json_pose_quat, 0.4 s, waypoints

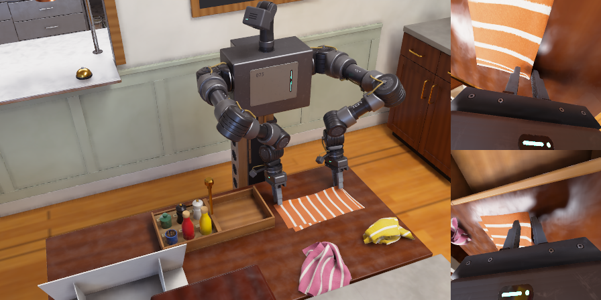R 448 -112 23, 34 1 -94, -94 -1 -34, 24. L 446 160 23, 34 1 -94, -94 -2 -34, 24. Base. Camera 1743 -709 1272, -78 24 -57, 32 95 -4
{"right": {"position": [0.448, -0.112, 0.023], "rotation": [0.122, -0.699, 0.694, -0.119], "gripper": 0.024}, "left": {"position": [0.446, 0.160, 0.023], "rotation": [0.123, -0.703, 0.690, -0.120], "gripper": 0.024}, "base": [0.000, 0.000, 0.000]}

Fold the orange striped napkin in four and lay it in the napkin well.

{"right": {"position": [0.432, -0.112, 0.049], "rotation": [0.102, -0.703, 0.696, -0.105]}, "left": {"position": [0.430, 0.160, 0.049], "rotation": [0.105, -0.705, 0.694, -0.102]}}
